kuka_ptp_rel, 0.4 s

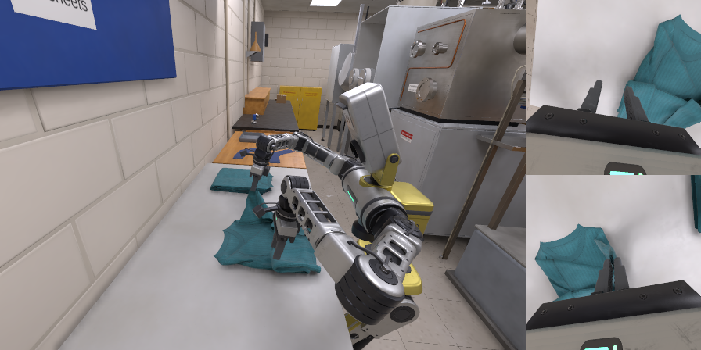R joints 108 42 -89 102 -86 95 -112, 469 -175 1027, 21 -3 -98, -15 -99 0, 6. L joints 112 56 -89 125 -79 96 -103, 367 197 1018, 18 2 -98, 12 -99 0, 40. Torso joints 354. Base. Camera 390 752 1501, 4 -91 -41, -100 -6 4

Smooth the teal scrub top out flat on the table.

R: PTP_REL {A1 -1.97, A2 8.82, A3 -1.12, A4 3.38, A5 -2.89, A6 -0.42, A7 0.55}
R: GRIP(7.2)
L: PTP_REL {A1 -2.05, A2 -8.20, A3 0.96, A4 -1.11, A5 -1.47, A6 -2.65, A7 -1.15}
